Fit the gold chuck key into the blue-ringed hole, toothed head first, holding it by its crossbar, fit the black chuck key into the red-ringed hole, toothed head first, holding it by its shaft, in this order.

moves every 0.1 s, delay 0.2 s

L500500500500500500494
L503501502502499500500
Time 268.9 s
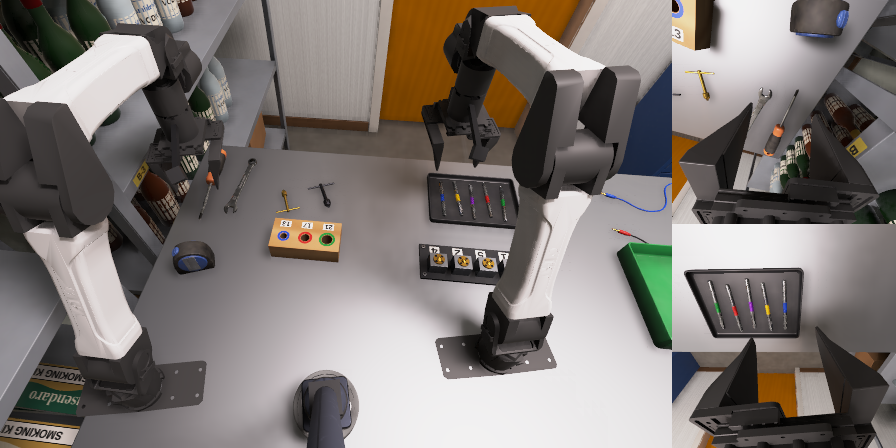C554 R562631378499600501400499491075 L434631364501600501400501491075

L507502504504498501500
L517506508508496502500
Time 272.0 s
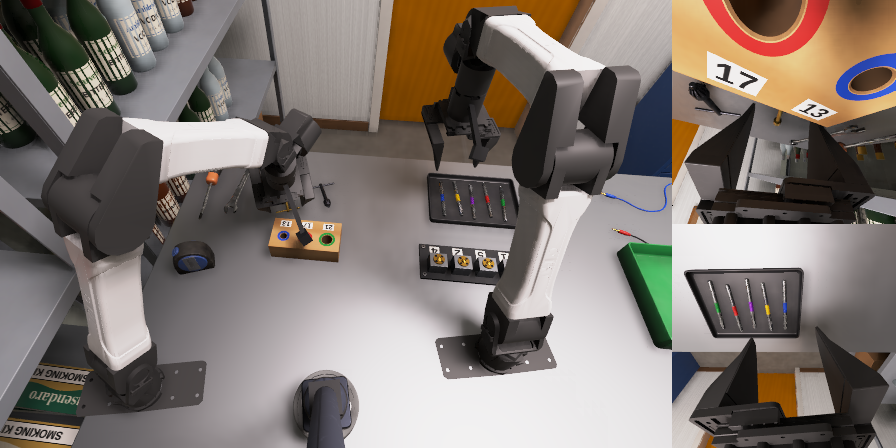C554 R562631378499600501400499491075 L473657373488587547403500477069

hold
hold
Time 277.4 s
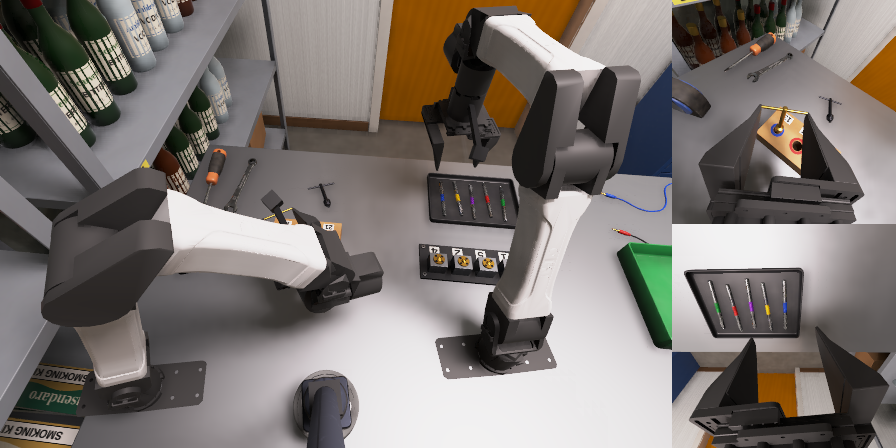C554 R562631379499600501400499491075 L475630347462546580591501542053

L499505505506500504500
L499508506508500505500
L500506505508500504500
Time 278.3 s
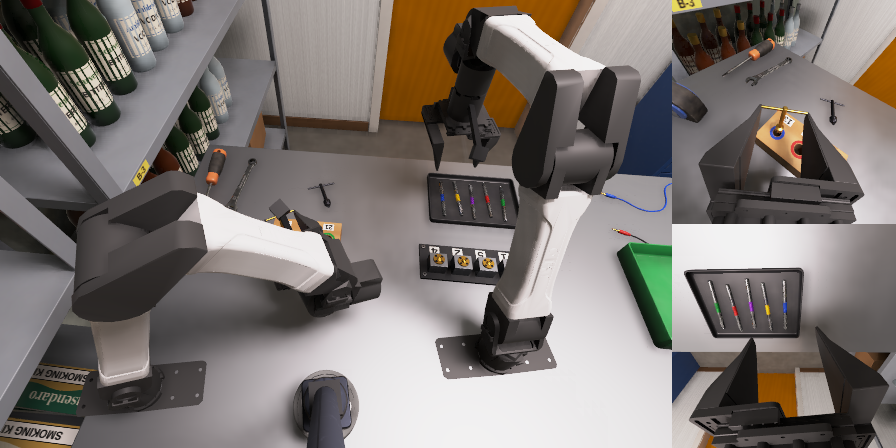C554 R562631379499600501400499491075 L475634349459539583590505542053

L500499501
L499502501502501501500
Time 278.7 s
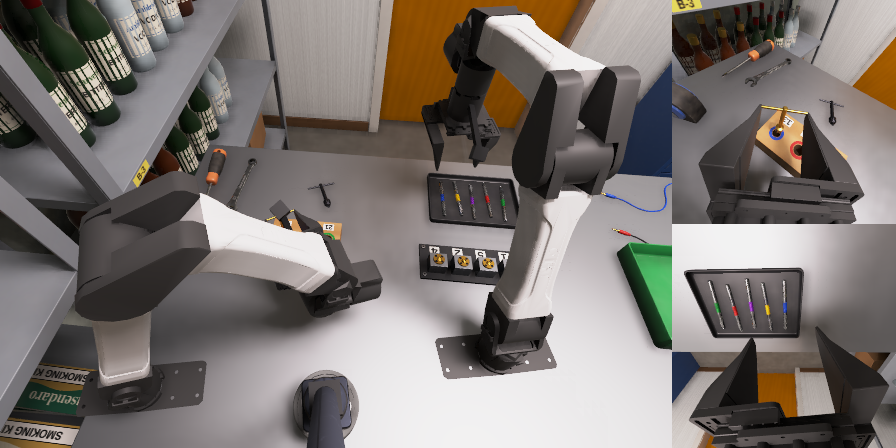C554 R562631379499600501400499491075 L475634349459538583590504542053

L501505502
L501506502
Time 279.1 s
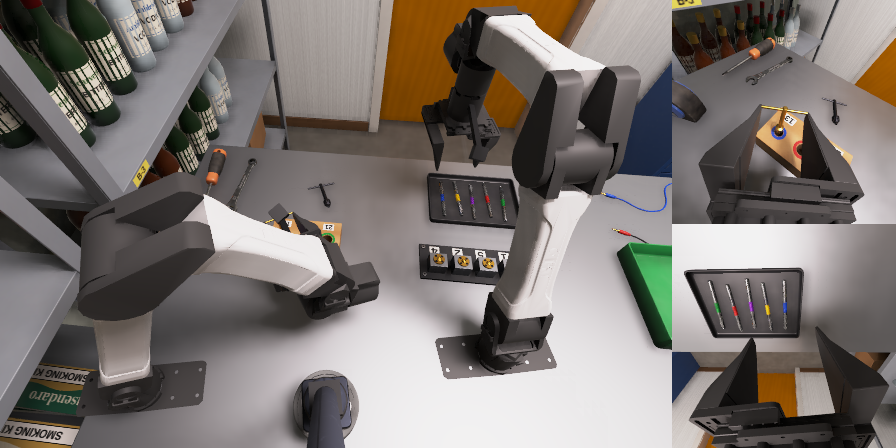C554 R562631379499600501400499491075 L474636349459538583591505542053

L501509501
L501510501
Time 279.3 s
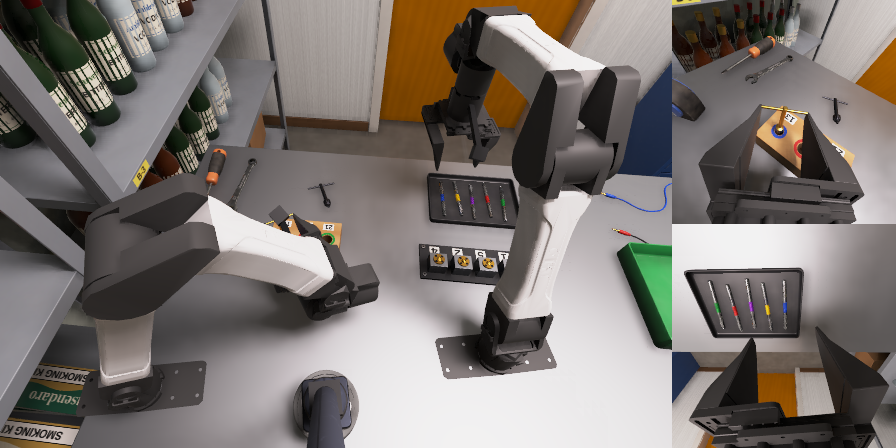C554 R562631379499600501400499491075 L474638349459538583591505542053

L501511501501500501500
L501510501
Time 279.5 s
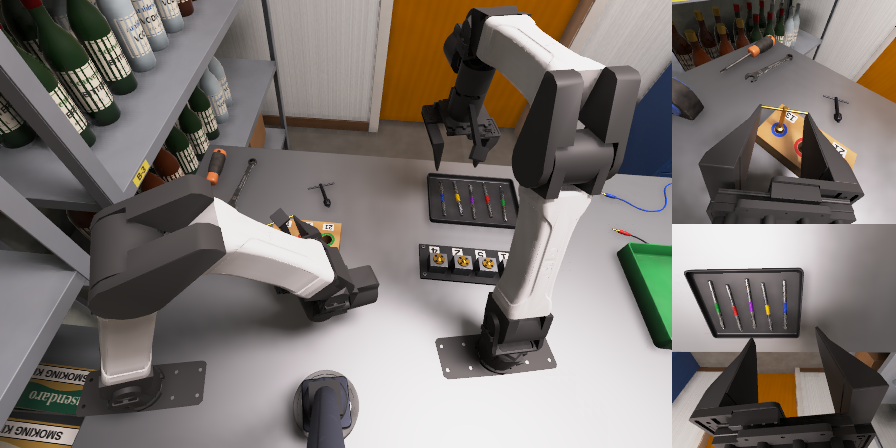C554 R562631378499600501400499491075 L474639349459538583591505542053

L501508501
L501506501
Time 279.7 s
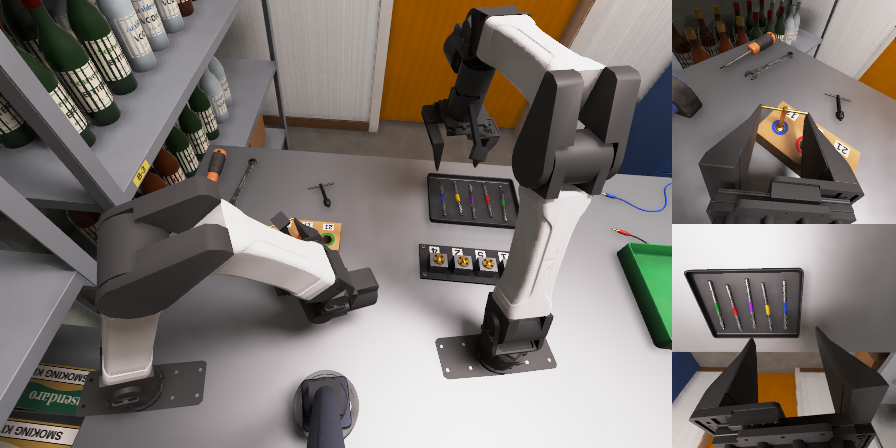C554 R562631379499600501400499491075 L474640349459538583591505542053

hold
hold
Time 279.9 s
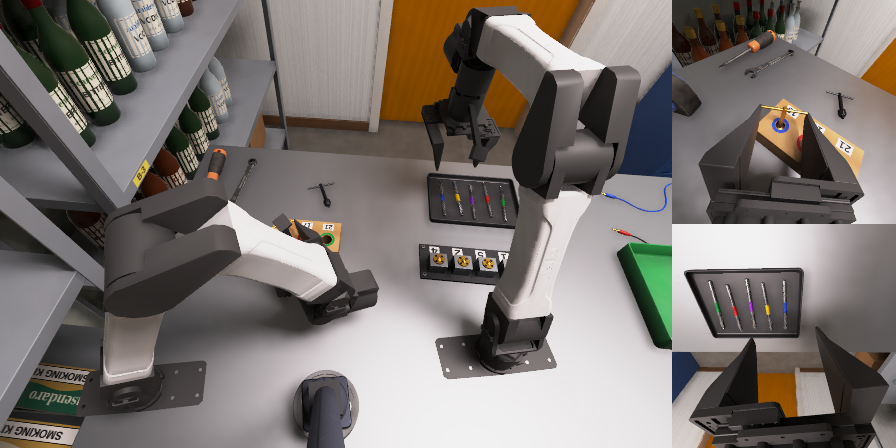C554 R562631379499600501400499491075 L474642349459538583591506542053

hold
L500504500
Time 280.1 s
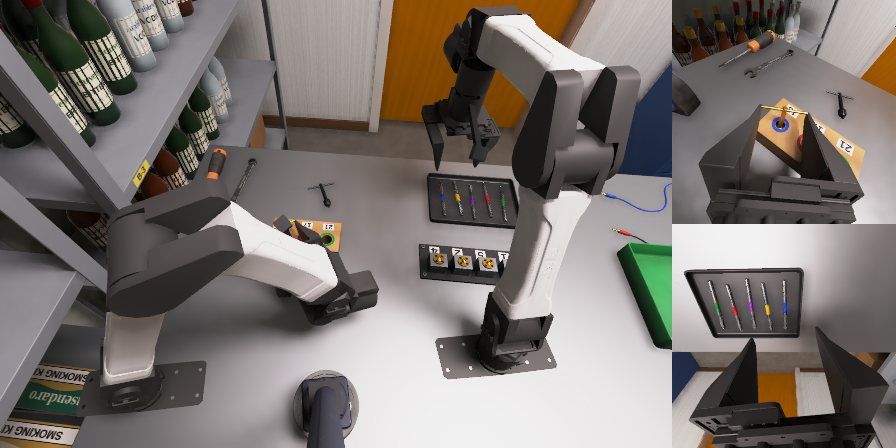C554 R562631379499600501400499491075 L474642349459537583591506542053

L500507500500500499515
hold
L501508500499500499500
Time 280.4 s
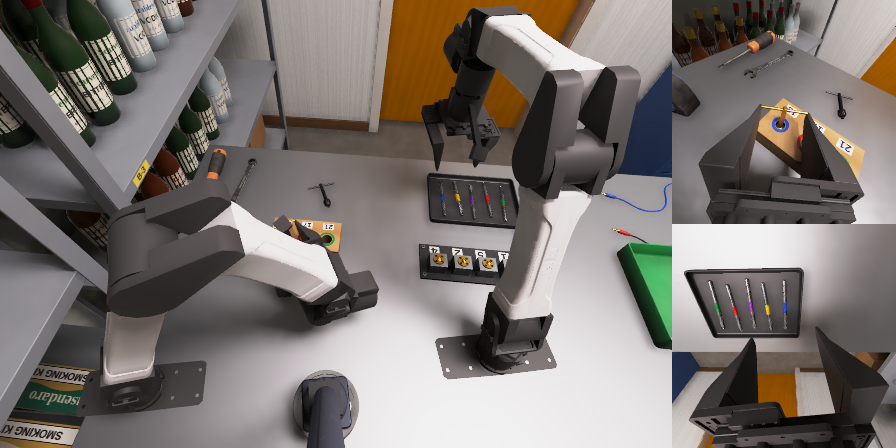C554 R562631379499600501400499491075 L474642349459536584591505542060

hold
hold
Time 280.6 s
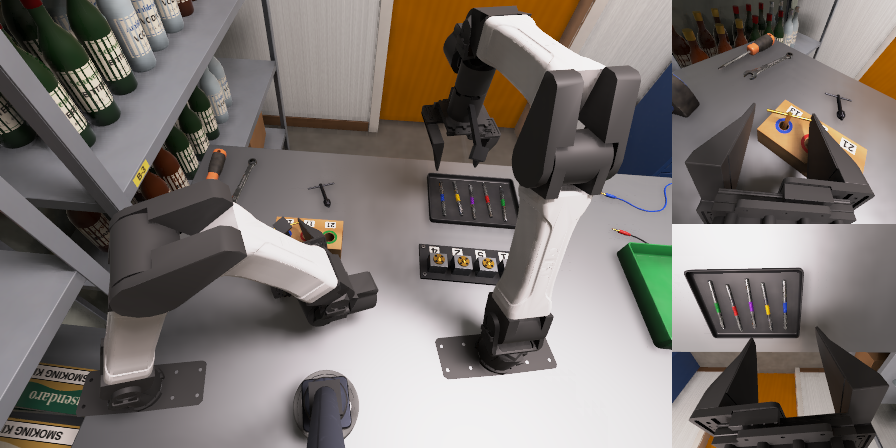C554 R562631379499600501400499491075 L474642349459535584591505542068

hold
L500502498
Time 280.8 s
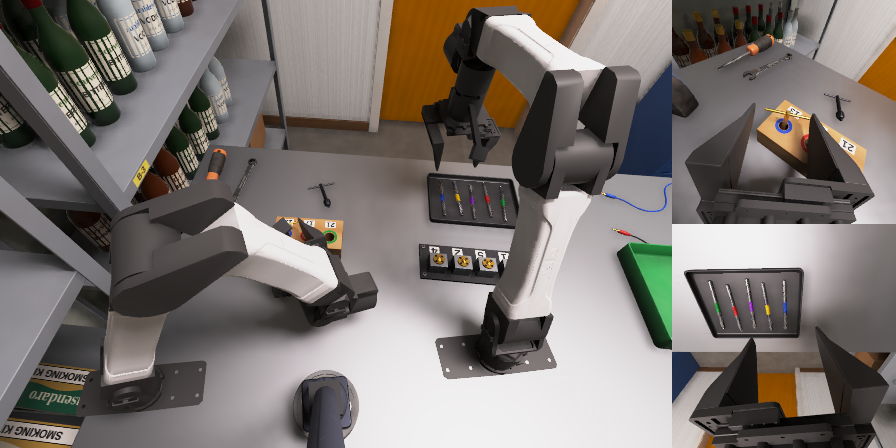C554 R562631379499600501400499491075 L474642349459534585591504542068

L500494496
L500482494494499499500
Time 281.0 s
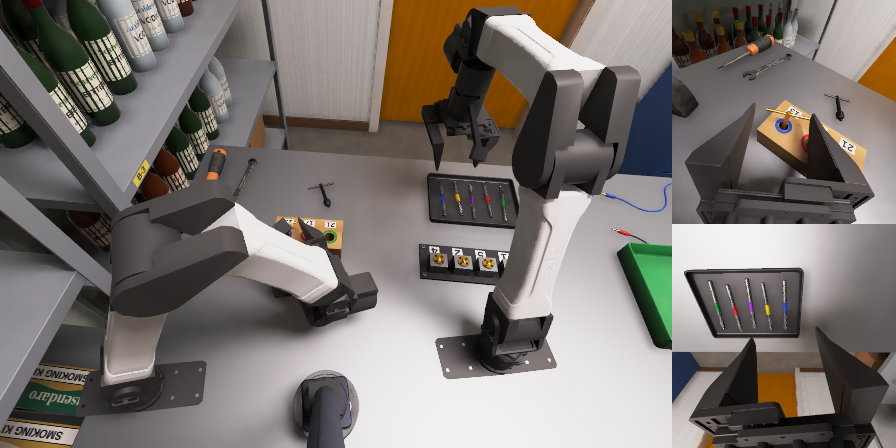C554 R562631379499600501400499491075 L474642349459534585591504542068

L501471495491497497500
L502470500485494491500
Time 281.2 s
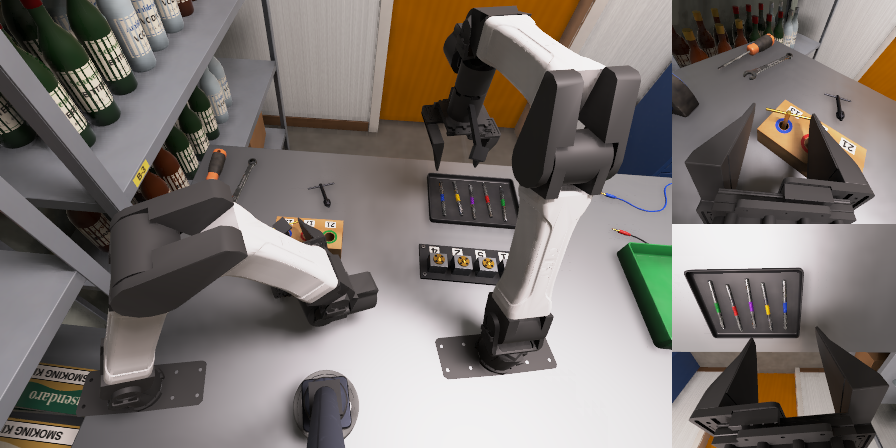C554 R562631379499600501400499491075 L475641349460535584591504542068

L502475505478491484500
L504485510472489478500
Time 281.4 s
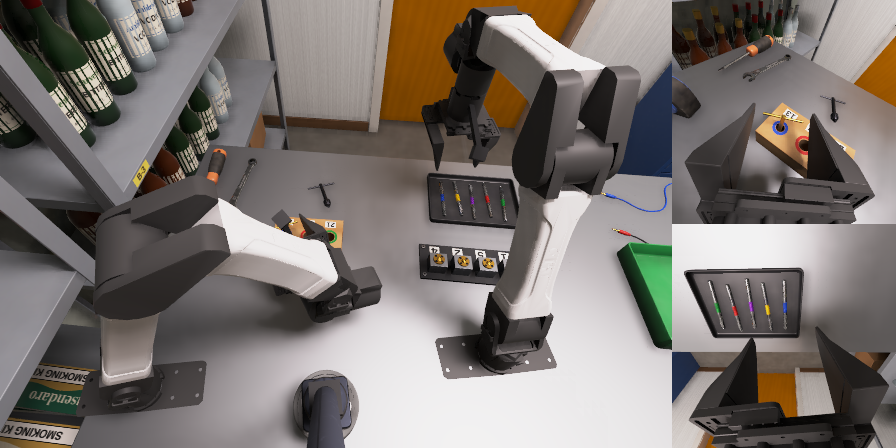C554 R562631379499600501400499491075 L476635349460540583590501543068

L506494513468489475500
L510504514466489474500
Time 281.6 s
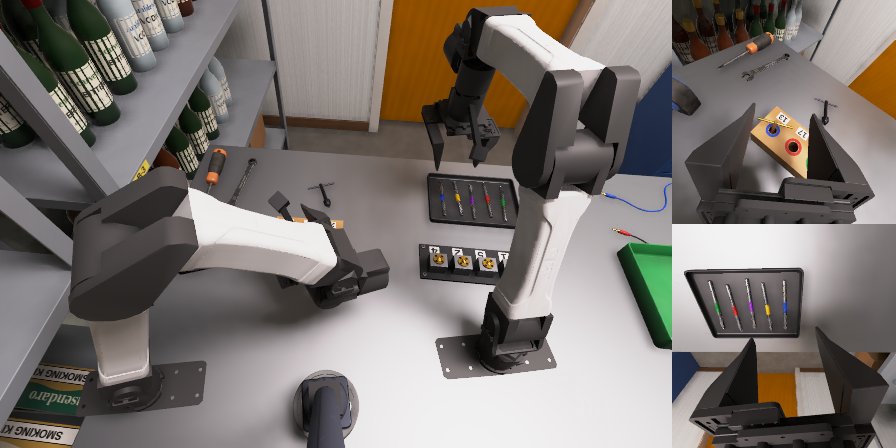C554 R562631379499600501400499491075 L477630351461551577588495548068

L513510515465490473500
L515515515464490472500
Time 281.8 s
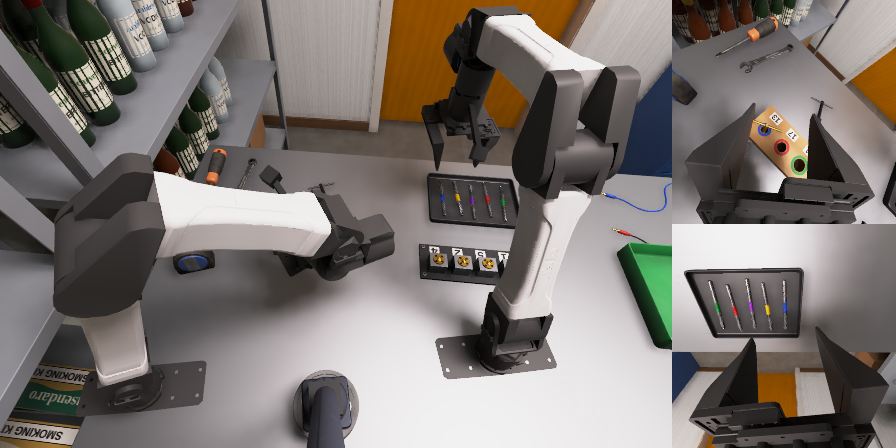C554 R562631379499600501400499491075 L478628354463561570584490553068

L517519515464491471500
L519522514464491470500
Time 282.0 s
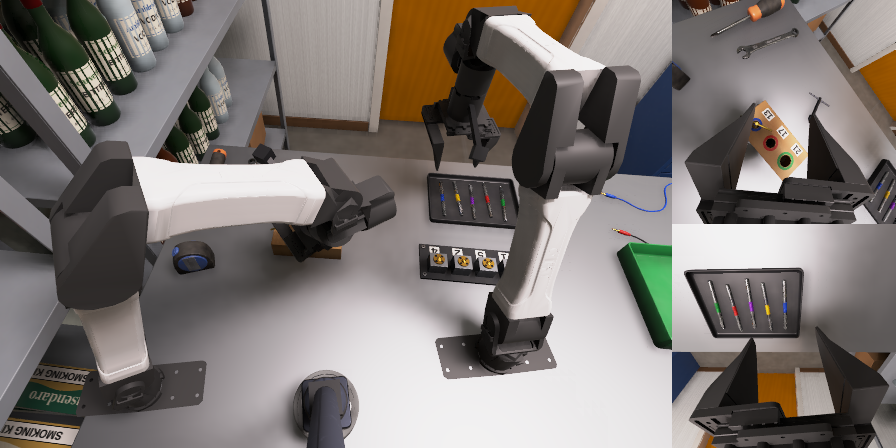C554 R562631379499600501400499491075 L479628358469575559579485559068

L520525513465491469500
L522527512465491468500
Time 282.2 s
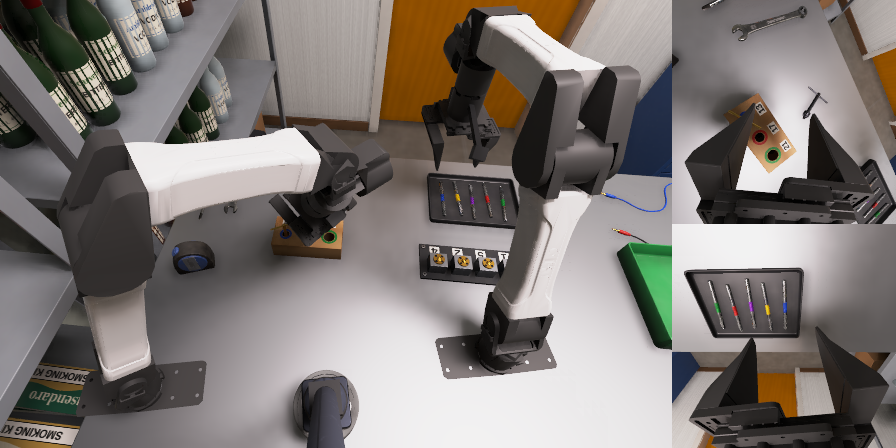C554 R562631379499600501400499491075 L481629362478586546573483566068

L522528511465491467500
L523528509466490467500
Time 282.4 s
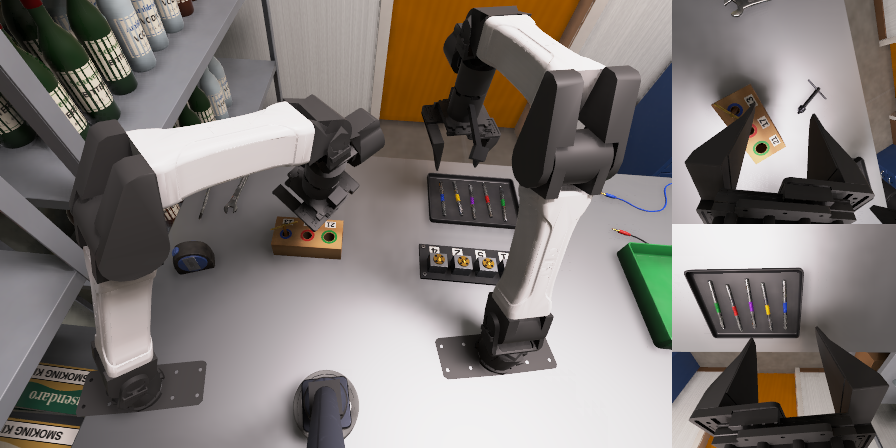C554 R562631379499600501400499491075 L483631366489594533567482573068

L524528508466489466500
L525529506467489466500
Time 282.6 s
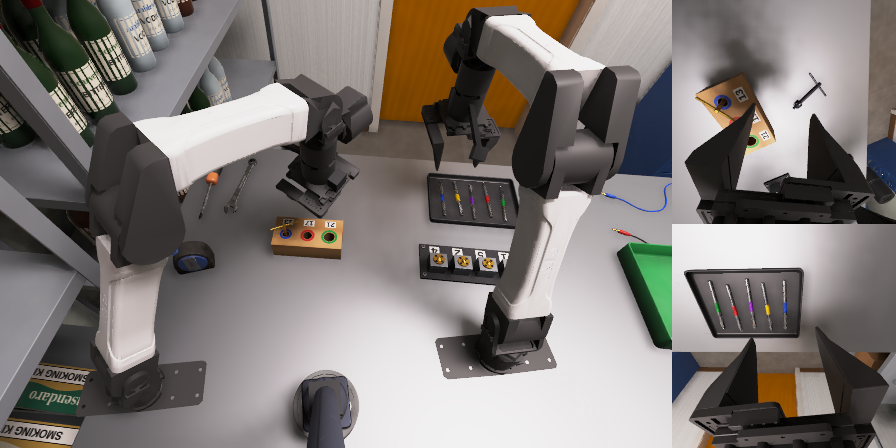C554 R562631379499600501400499491075 L486636371505599516558484580068

L525529506469489465500
L523526505472490467500
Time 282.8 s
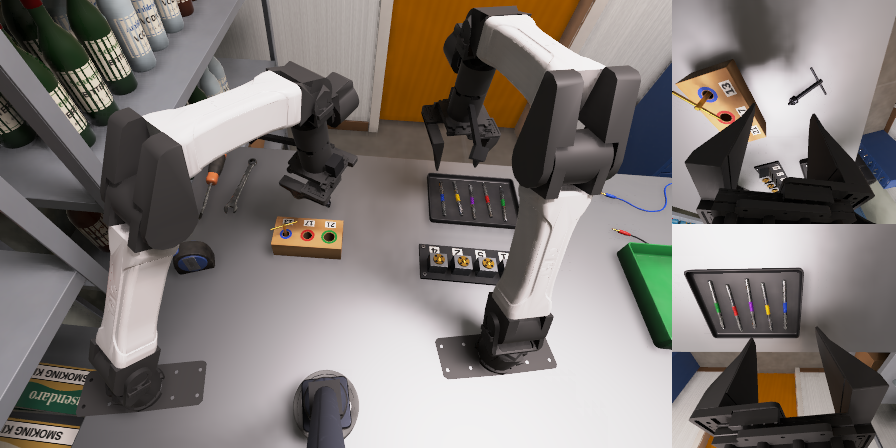C554 R562631379499600501400499491075 L487639374516599507552486584068

L522522504476491469500
L520517503480493474500
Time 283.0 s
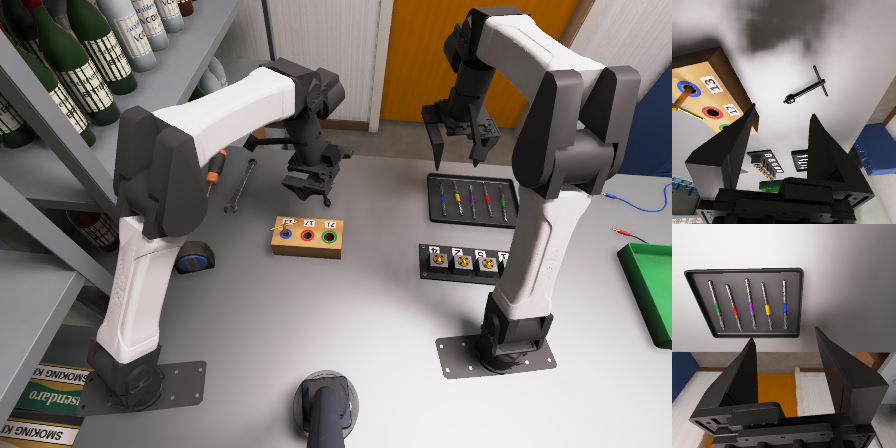C554 R562631379499600501400499491075 L489644376530595495545491589068

L518512501484495479500
L515508499489496484500
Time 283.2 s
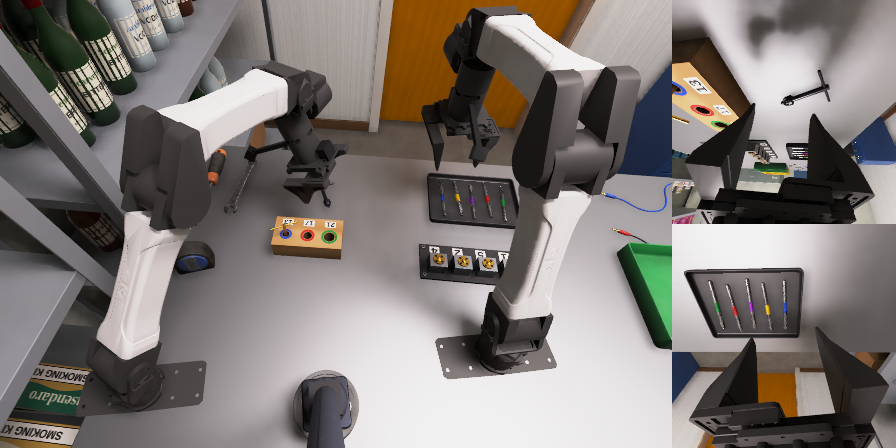C554 R562631379499600501400499491075 L491648377542590486540495592068

L512505498492497488500
hold
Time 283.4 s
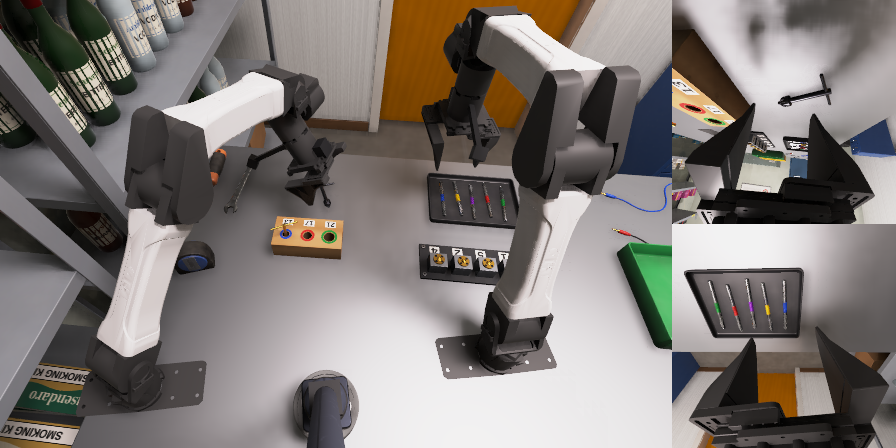C554 R562631379499600501400499491075 L492650378551584481537498593068

L507502499
hold
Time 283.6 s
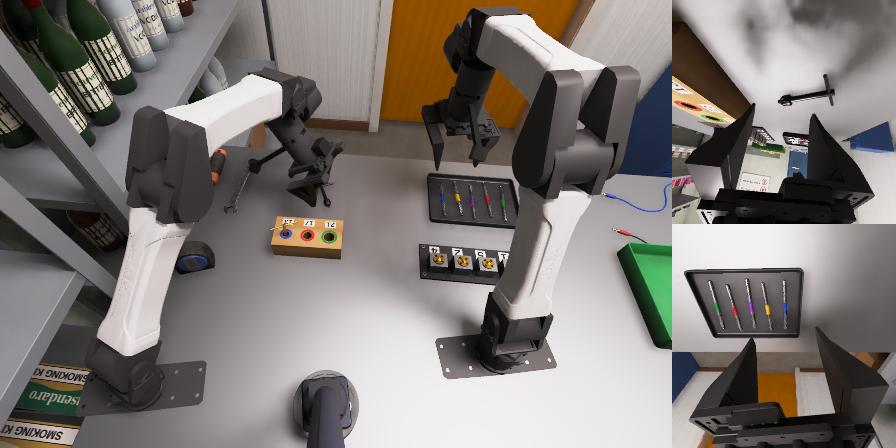C554 R562631379499600501400499491075 L494651377556580479536500593068

hold
hold
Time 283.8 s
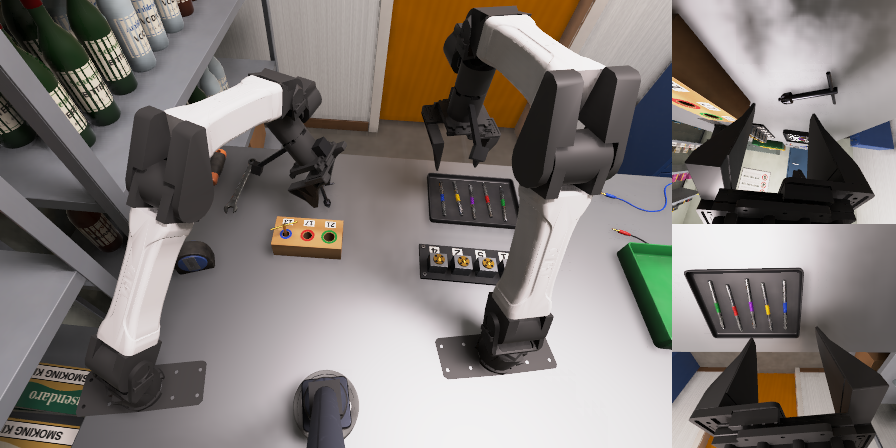C554 R562631379499600501400499491075 L494651377557579478536500593068

hold
L505506502498500498500
L507510505
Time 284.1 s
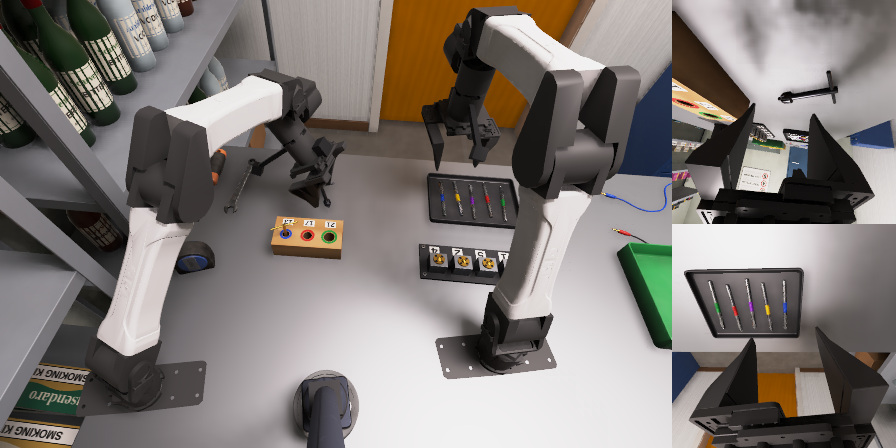C554 R562631379499600501400499491075 L494651377557579478536500593068

L508514506498500497500
L506515504
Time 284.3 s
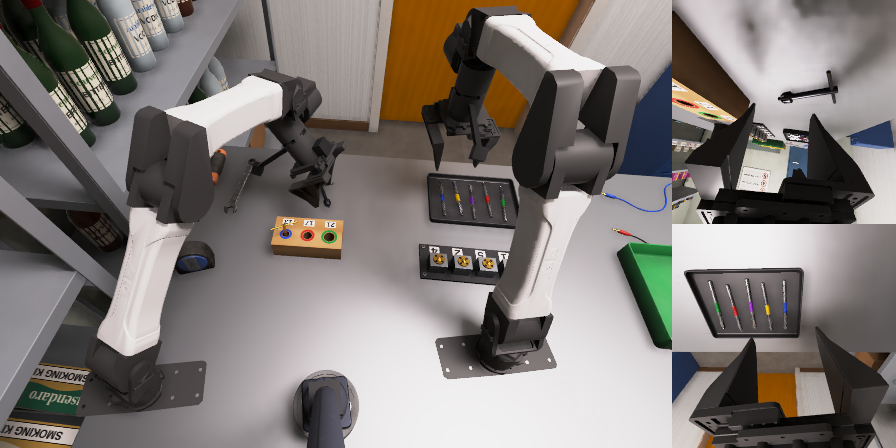C554 R562631379499600501400499491075 L494651378557579478536500593068

L504514501
L503513501499500498484
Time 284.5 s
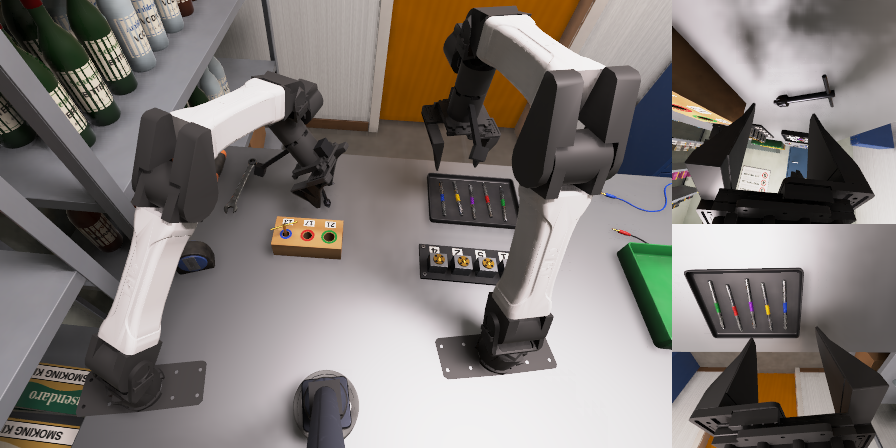C554 R562631379499600501400499491075 L496654379558578477536501593068

L498510501
L492506502499501499477
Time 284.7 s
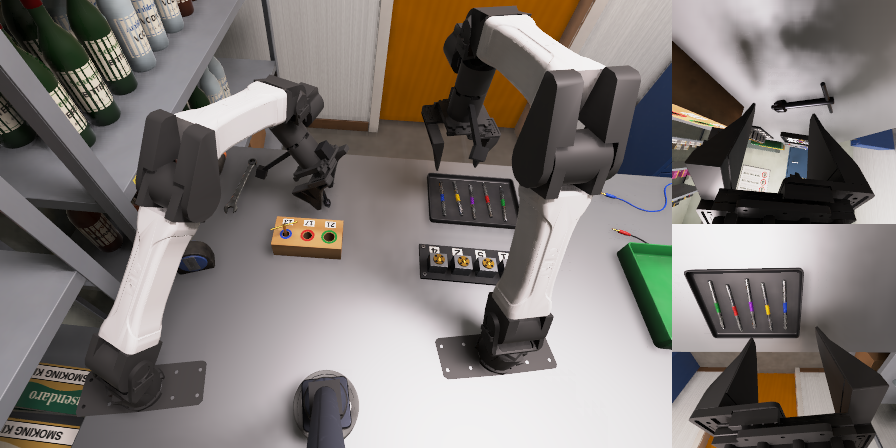C554 R562631379499600501400499491075 L496655379558578477536501593067

L487503503
L485501503499501499480
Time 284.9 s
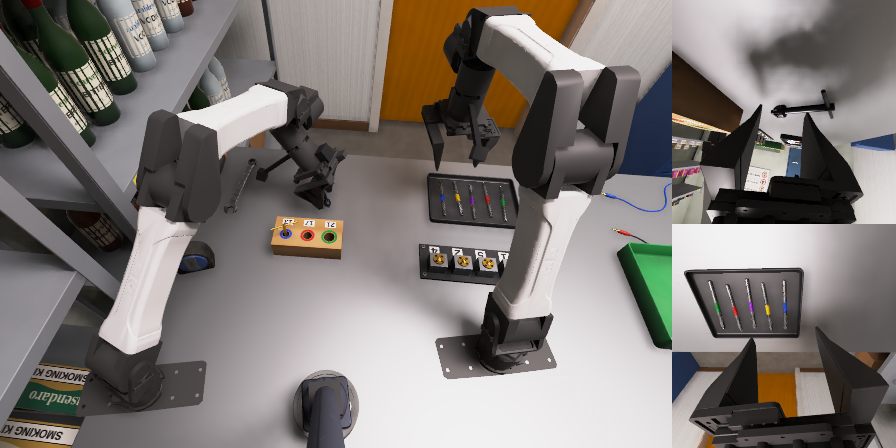C554 R562631379499600501400499491075 L496657379558578477536501593052

L486500503500502499500
L490499503502502498500
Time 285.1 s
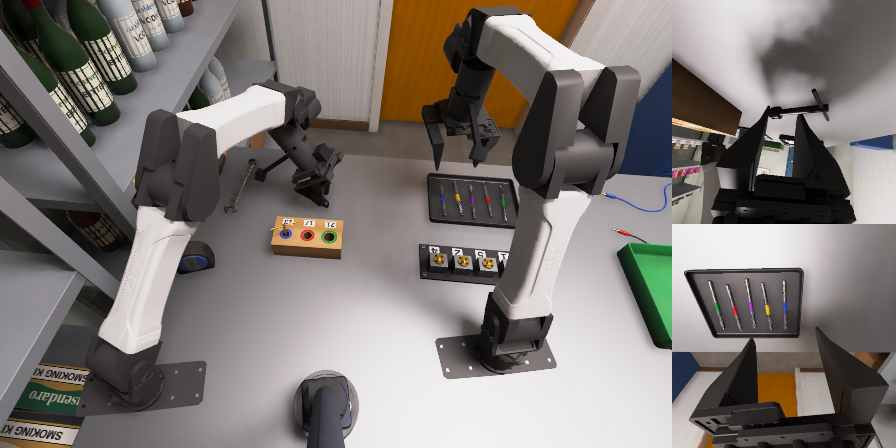C554 R562631379499600501400499491075 L493657380559578477535501594023

L493500502
L496499500
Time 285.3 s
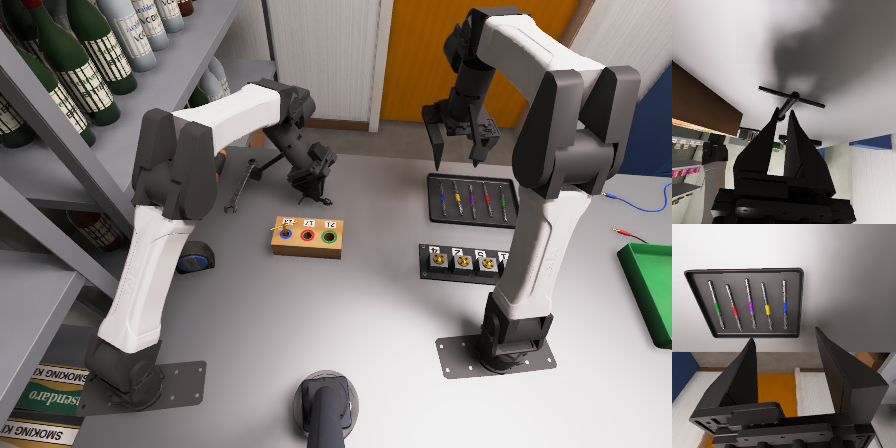C554 R562631379499600501400499491075 L492657381559578477535501594014

L499498501502501498485
hold
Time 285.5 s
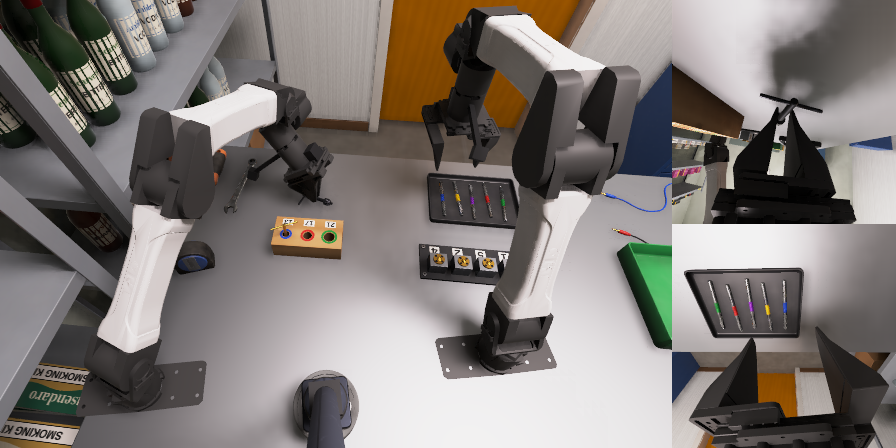C554 R562631379499600501400499491075 L490657381559578477536501593014

L500499500
hold
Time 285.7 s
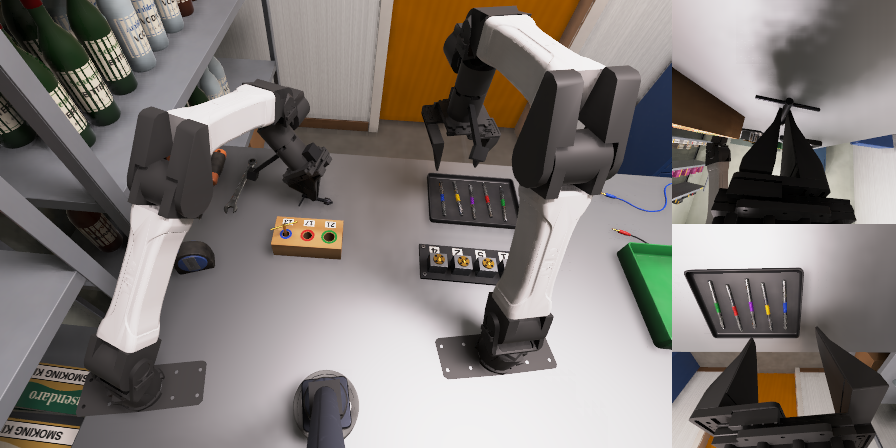C554 R562631379499600501400499491075 L490657381559577477536500593007

L500497500
L499492497499500500500
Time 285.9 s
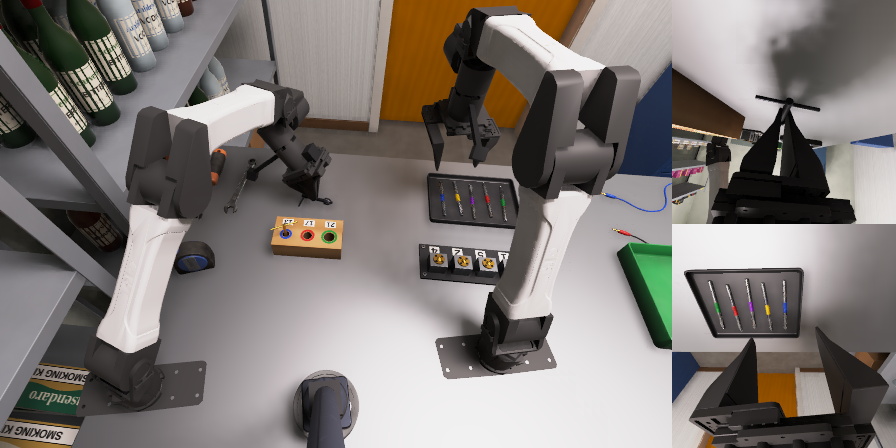C554 R562631379499600501400499491075 L490657381559577477536499593006

L498485495498500501500
L497476494
L497471494
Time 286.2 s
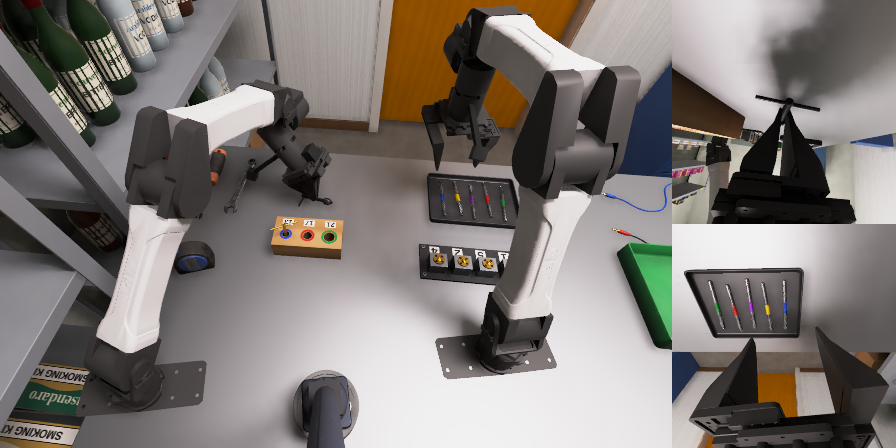C554 R562631379499600501400499491075 L490657381560577478536499593006

L497475494
hold
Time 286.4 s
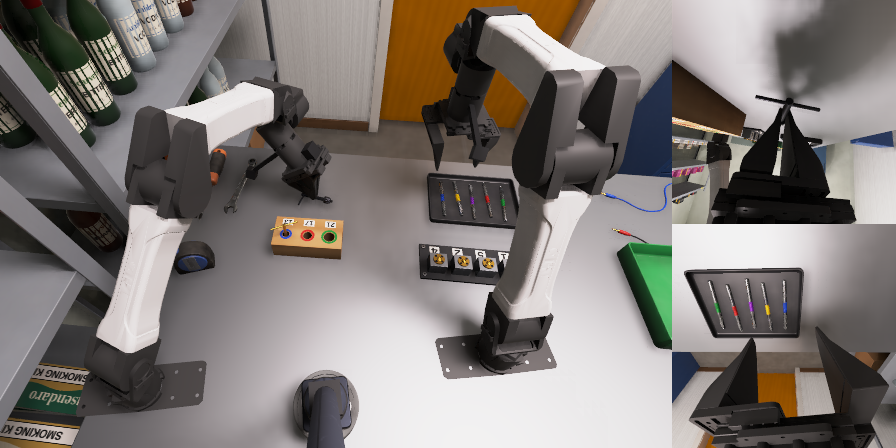C554 R562631379499600501400499491075 L490655381559577477536499593006

hold
hold
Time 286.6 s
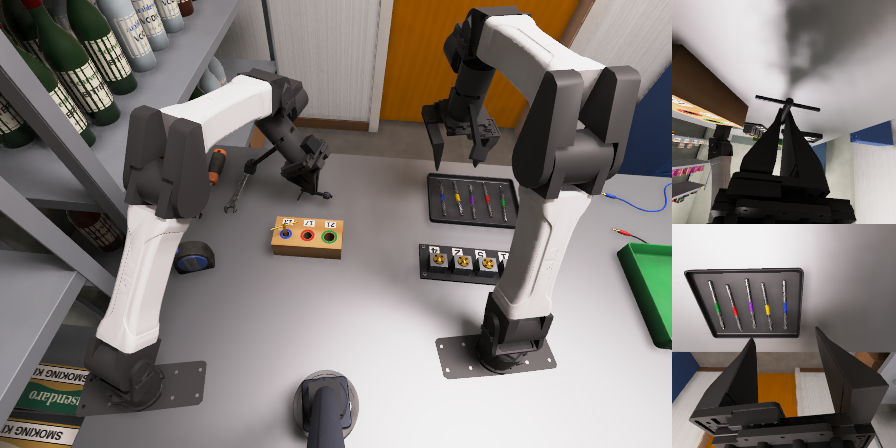C554 R562631379499600501400499491075 L490651380560577478536499593006

L499496499502501502500
L500494501506502505500
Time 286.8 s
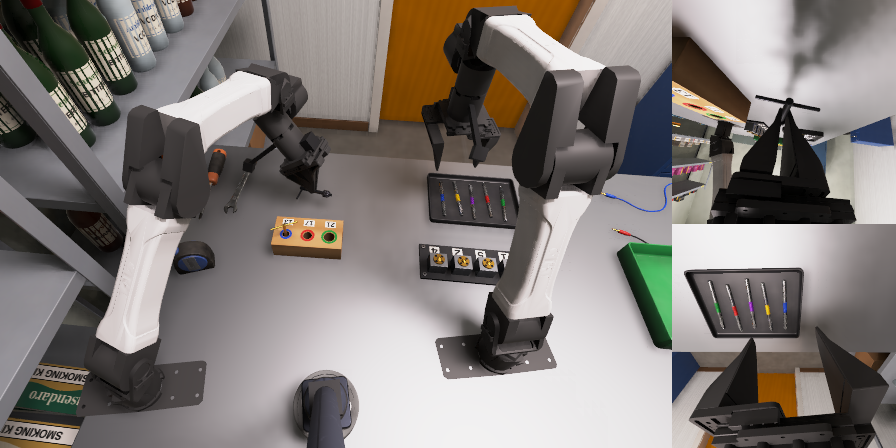C554 R562631379499600501400499491075 L489650380559577477536500593006

L500490500511505510500
L499486496517507515500
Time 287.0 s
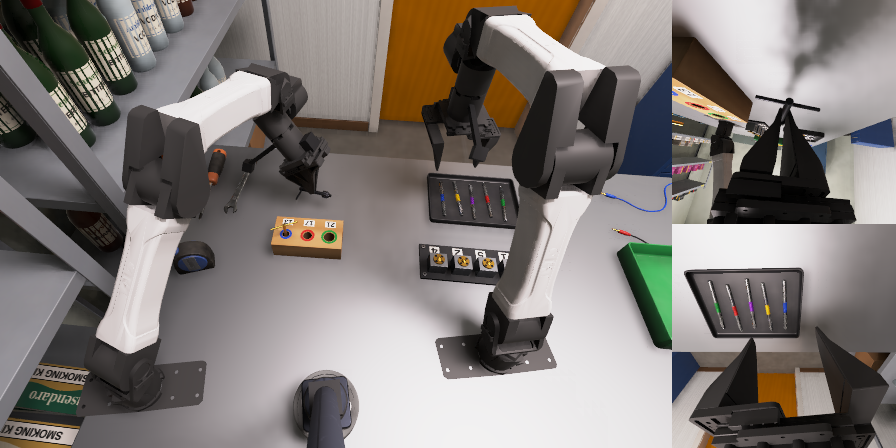C554 R562631379499600501400499491075 L489650379559577476536501593006

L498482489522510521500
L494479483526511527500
